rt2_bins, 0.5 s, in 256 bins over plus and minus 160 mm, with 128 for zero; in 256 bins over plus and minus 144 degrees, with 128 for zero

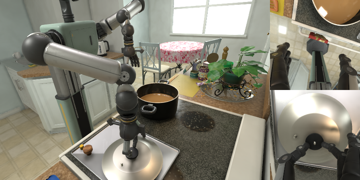R 626 -381 61, 0 0 -100, -8 100 0, 31, tips 0 -24 145, 23 87 140, 0 25 146, -23 87 140. L 400 94 220, 0 0 -100, 0 -100 0, 126, tips 0 76 145, 23 -74 147, 0 -74 147, -23 -74 147. Base. Camera 850 -762 550, -40 80 -45, 91 42 -6

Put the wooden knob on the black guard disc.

0 128 128 142 128 128 128 152 128 125 128 128 132 124 128 131 128 128 132 124 128 128 128 128 128 128 0 128 128 128 128 128 128 128 128 128 128 128 128 128 128 128
